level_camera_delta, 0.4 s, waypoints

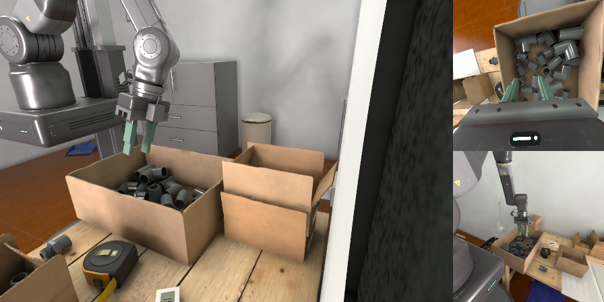R -215 190 534, -30 95 -11, 48 25 84, 40. Camera 362, -1 36 93, 100 4 0

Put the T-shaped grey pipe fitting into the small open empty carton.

R441523522501500501499
